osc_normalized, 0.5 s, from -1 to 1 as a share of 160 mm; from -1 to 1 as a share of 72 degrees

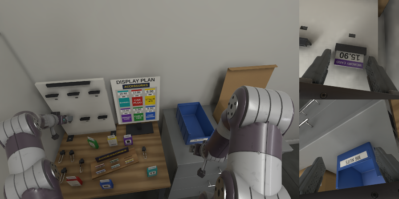R 338 -312 975, 43 -19 -88, 40 92 0, 94. L 676 422 950, 70 -5 -72, 6 100 0, 66. Base. Camera 25 -11 1653, 73 -10 -68, -14 -99 0

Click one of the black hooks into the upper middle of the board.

[-0.002, 0.000, 0.001, 0.000, 0.000, 0.000, -1.00, -0.343, -0.066, -0.004, 0.000, 0.044, 0.022, -0.28, 0.000, 0.000, 0.000]
